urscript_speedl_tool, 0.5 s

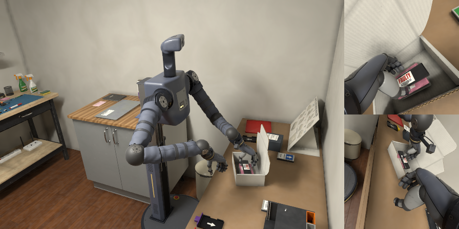R 167 834 1111, -1 100 0, 80 1 60, 35, tips 15 22 125, 21 72 125, 4 72 126, -12 72 121, -28 75 109. L 383 921 1267, -6 100 1, -99 -6 13, 49, tips 15 -15 124, 21 -78 125, 4 -79 126, -12 -79 122, -27 -81 109. Base. Camera 1789, -3 41 91, 100 7 0

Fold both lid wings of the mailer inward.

speedl(in_tool([0.000, 0.000, 0.000, 0.00, 0.00, 0.00]), a=5) # right
rq_move(163) # right
set_thumb([0.000, 0.000, 0.000]) # right
set_index([0.000, 0.000, 0.000]) # right
set_middle([0.000, 0.000, 0.000]) # right
set_ring([0.000, 0.000, 0.000]) # right
set_little([0.000, 0.000, 0.000]) # right
speedl(in_tool([-0.114, 0.015, -0.119, 0.10, -0.03, 0.39]), a=5) # left
rq_move(156) # left
set_thumb([0.003, -0.016, 0.000]) # left
set_index([0.000, 0.011, 0.000]) # left
set_middle([0.000, 0.013, -0.002]) # left
set_ring([0.000, 0.012, 0.000]) # left
set_little([-0.001, 0.012, 0.000]) # left
set_base([0.000, 0.000, 0.000])
